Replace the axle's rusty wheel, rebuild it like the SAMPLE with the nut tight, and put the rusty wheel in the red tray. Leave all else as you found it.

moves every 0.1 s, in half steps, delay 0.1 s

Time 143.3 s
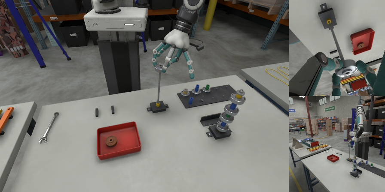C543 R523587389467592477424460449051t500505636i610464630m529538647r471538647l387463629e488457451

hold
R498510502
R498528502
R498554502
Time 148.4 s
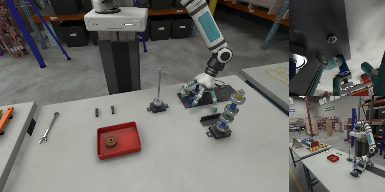C543 R564640395460587473428451451067t500503640i610464630m536549647r464549647l389464629e524514446

hold
Rt500502499m495494500r505494500
Rm498497501r502498501
Rr502498502
Rm498498501r502498501
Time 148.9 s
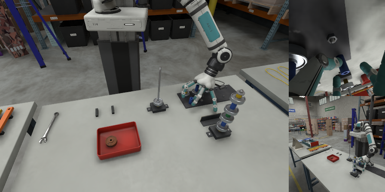C543 R564640395460587473428451451064t500505639i610464630m534546648r466547648l389464629e524513446

Rm498497501r502497501
Rm497497501r503496501
Rm497497501r503496501
Rm497496501r503496501
Rm497496500r503495500
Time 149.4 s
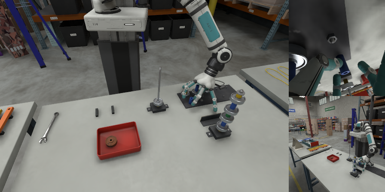C543 R564640395460587473428451451058t500505639i610464630m531543649r469543649l389464629e524513446

Rm497495500r503495500
Rm497495500r504495500
Rm497495500r503496500
Rm497496500r503496500
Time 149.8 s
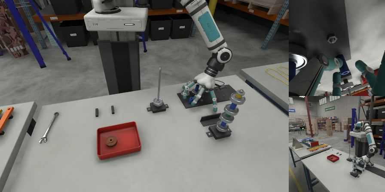C543 R564640395460587473428451451049t500505639i610464630m527537649r473537649l389464629e524513446

Rm497496500r503496500
Rm497496500r503496500
Rm497496500r503496500
Rm497495499r503495499
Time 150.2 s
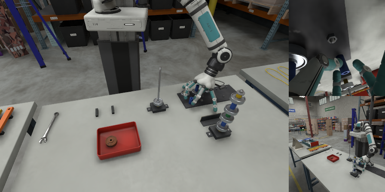C543 R564640395460587473428451451042t500505639i610464630m524533649r476533649l389464629e524513446

Rm496495499r504495499
Rm496495499r504495499
Rr503496499
Rm497496499r503496499
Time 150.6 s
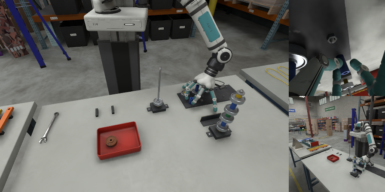C543 R564640395460587473428451451033t500505639i610464630m520528648r480528648l389464629e524513446

Rm497496499r503496499
Rm497496499
Rm497496499r503496499
Rm497496499r503496499
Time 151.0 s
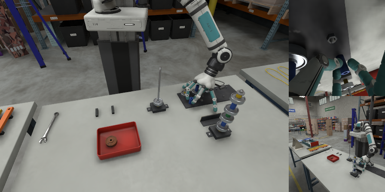C543 R564640395460587473428451451026t500505639i610464630m517523647r483524647l389464629e524513446

hold
hold
Rm498498500r502497500
Rm497497500r503498500
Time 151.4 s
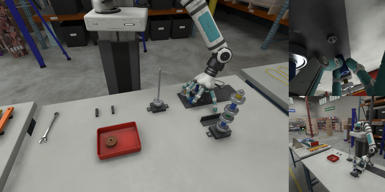C543 R564640395460587473428451451022t500505639i610464630m515520647r484521647l389464629e524513446

hold
Rm496498499r504498499
hold
Rt500499500m496500499r505498499
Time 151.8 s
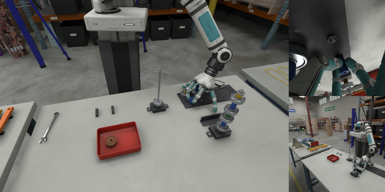C543 R564640395460587473428451451020t500505639i610464630m515519647r485520647l389464629e524513446

hold
hold
R498486502
R498468502
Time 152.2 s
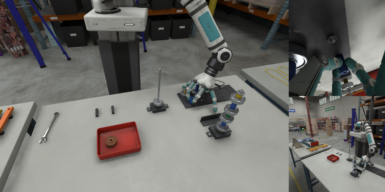C543 R564639395460587473428451451019t500504639i610464630m515519647r486519647l389464629e524513446

R498438502
R498414502
R492400501
R482398497
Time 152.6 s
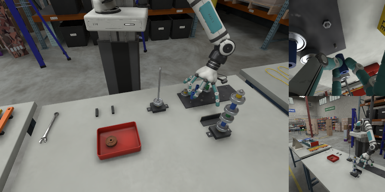C543 R564625395460588473427452451018t500504639i610464630m515519647r486519647l389464629e521499447

R464402494
R445410491
R431418489
R423424488
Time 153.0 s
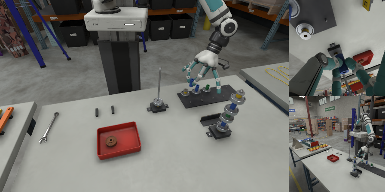C543 R555605393460588472427452451018t500504639i610464630m515519647r486519647l389464629e511480449

R421428487
R421428487500500502500
R421428487
R423428488
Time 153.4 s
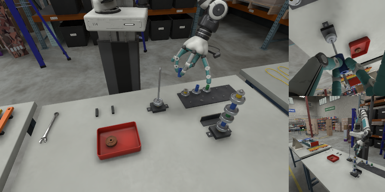C543 R538589390460588472428452451018t500504639i610464630m515519647r486519647l389464629e497464451

R425430490
R431436491
R447452491
R466470495
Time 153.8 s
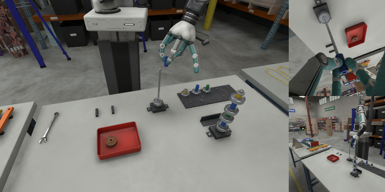C543 R522575387460588472428452451018t500504639i610464630m515519647r486519647l389464629e485454454

R484486499
hold
hold
R500510502502500500500
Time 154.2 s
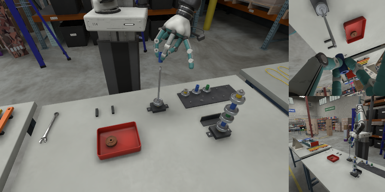C543 R519573387460587472428451451018t500504639i610464630m515519647r486519647l389464629e484453455

R500522502504500501500
R500528502504500501500
R500526502
R498522502
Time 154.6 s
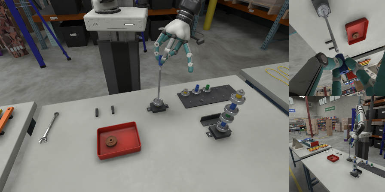C543 R520578387459588475428452450018t500504639i610464630m515519647r486519647l389464629e486456452

R498518502
R498514502
R498512502
R497508504
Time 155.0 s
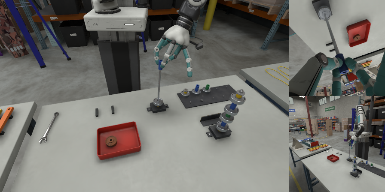C543 R520582387459588475428452450018t500504639i610464630m515519647r486519647l389464629e488457451

R497502504
hold
hold
R498508502
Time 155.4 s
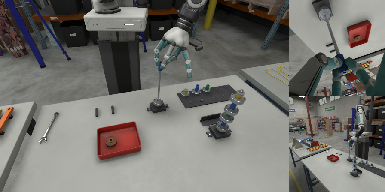C543 R520583387459588475428452450019t500504639i610464630m515519647r486519647l389464629e488458451

R498524502
R498546502
R500566502
R498576502
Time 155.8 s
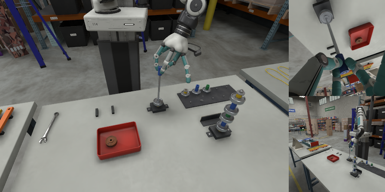C543 R520593387459588475428452450019t500504639i610464630m515519647r486519647l389464629e492462447

R498576502500500500500
R498576502
R498576502
R497578504
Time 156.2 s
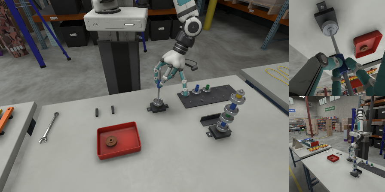C543 R520610387459588475428452450018t500504639i610464630m515519647r486519647l389464629e499472441

R500574502
R500560502
R498546502498500500500
R498530502
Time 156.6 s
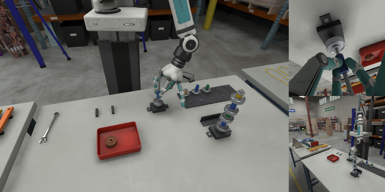C543 R520624387459587475428451450018t500504639i610464630m515519647r486519647l389464629e505482437

R497518504
hold
hold
hold
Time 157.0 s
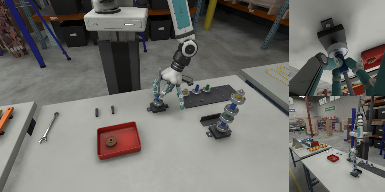C543 R520627387459587474428451450018t500504639i610464630m515519647r486519647l389464629e505484437

Rt500498502m502503500r498503500
hold
Rt500499501
Rm502503500r498503500
Rm502503500r498503500
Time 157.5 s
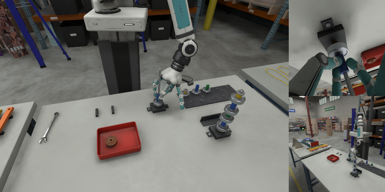C543 R520627387459587474428451450022t500502640i610464630m517522647r484521647l389464629e505484437

Rm502503500
Rt500499500m502503500r498503500
Rm502504500r498503500
Rm502504500r498503500
